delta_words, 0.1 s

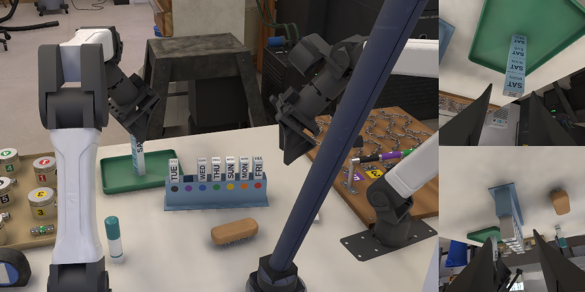R 141 490 827, -63 77 -2, 4 1 -100, 56. L -195 507 938, 44 84 30, -57 0 83, 52. Camera 619, 0 50 87, 100 0 0

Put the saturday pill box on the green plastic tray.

L left 5 up 23 near 4 tipaway 0
